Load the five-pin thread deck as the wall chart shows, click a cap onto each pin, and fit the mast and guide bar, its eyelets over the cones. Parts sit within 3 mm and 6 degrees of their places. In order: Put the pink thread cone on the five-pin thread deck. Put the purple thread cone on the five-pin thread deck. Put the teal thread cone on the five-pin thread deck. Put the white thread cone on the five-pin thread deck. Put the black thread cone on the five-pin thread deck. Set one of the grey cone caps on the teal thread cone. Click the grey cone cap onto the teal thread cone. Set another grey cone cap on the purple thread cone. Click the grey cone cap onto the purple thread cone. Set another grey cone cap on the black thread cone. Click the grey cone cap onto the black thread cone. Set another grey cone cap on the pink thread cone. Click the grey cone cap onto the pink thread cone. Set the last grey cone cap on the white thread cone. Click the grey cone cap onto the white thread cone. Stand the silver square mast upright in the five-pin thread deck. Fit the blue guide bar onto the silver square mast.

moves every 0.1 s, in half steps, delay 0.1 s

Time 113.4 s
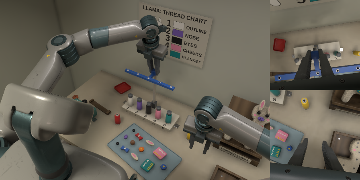C541 R559697385508598516588500452042e616646320 L521666473514597522583500445021e430614437

L500518504
L496518501
hold
hold
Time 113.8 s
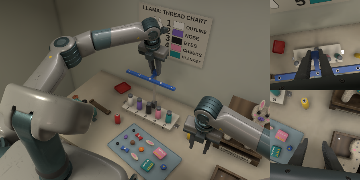C541 R559697385508598516588500452042e616645320 L522669474514596522583500445021e430616437

hold
hold
L497506497
L497512497
L497518497
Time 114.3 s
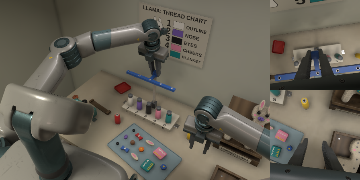C541 R559697385508598516588500452042e616645320 L522671474514596522583500445021e430617437

L499518496
hold
hold
L497500499
